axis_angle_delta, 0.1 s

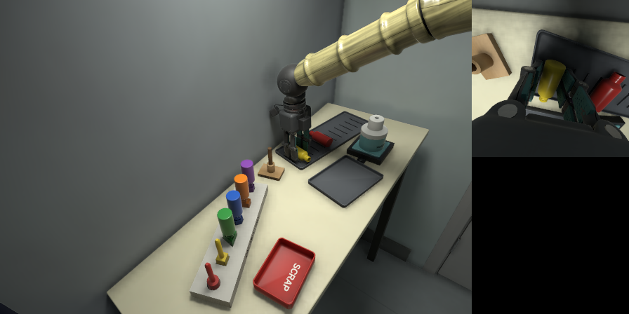R 899 -453 830, -8 2 -100, -27 -96 0, 38. Camera 551 170 1397, 55 -55 -63, -77 -63 -13

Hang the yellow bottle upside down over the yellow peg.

position: 0.0 0.0 0.0; gripper: 2.9
